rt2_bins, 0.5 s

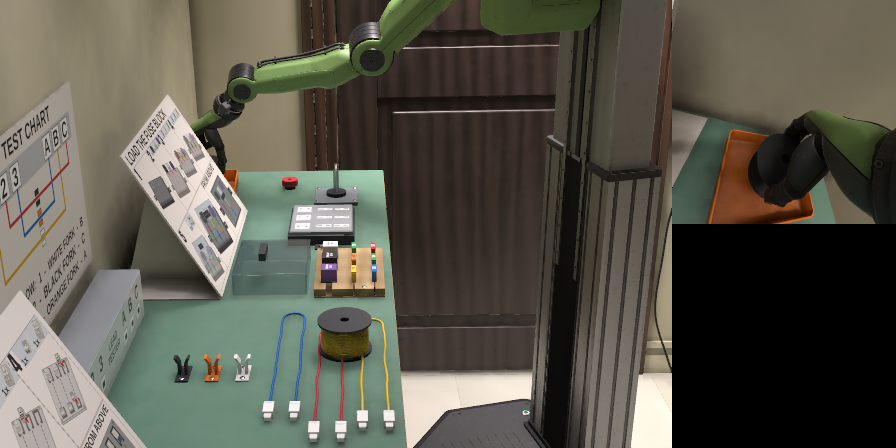R 628 -430 869, 0 0 -100, 79 -61 0, 67, tips 15 3 125, 24 90 125, 6 81 125, -11 43 56. Base. Camera 792 1608 1527, -21 -91 -37, -97 23 -2

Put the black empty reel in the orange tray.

0 126 129 113 128 128 130 116 128 121 128 128 131 128 128 130 128 128 128 128 128 128 128
